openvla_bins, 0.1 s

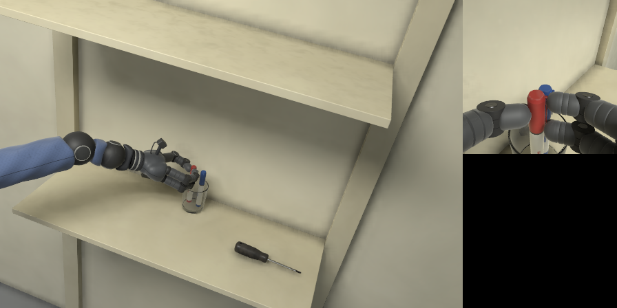R -117 59 1372, 82 22 54, 32 60 -73, 13, tips 0 -20 159, 15 15 160, -15 15 160. Camera 940, 17 -83 -53

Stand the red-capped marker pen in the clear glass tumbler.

128 130 130 128 128 128 0 128 128 128 128 128 128 128 128 128
